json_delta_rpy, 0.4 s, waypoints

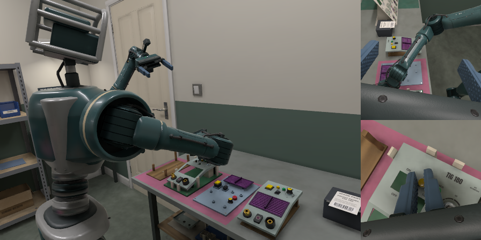R 605 7 81, 50 41 -76, 65 -76 2, 11. L 421 65 541, -7 -90 -43, -97 17 -19, 110. Base. Camera -222 -724 547, 67 71 -22, 71 -70 -7

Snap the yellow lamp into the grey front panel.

{"right": {"position": {"x": 0.1, "y": 0.0, "z": 0.1}, "rotation": {"roll": -0.6, "pitch": 0.7, "yaw": 0.0}, "grip": 0.23}, "left": {"position": {"x": 2.1, "y": 0.3, "z": -0.4}, "rotation": {"roll": 0.0, "pitch": 0.1, "yaw": 0.0}}, "base": {"forward": -0.1, "left": 0.0, "turn_left": 0.0}}
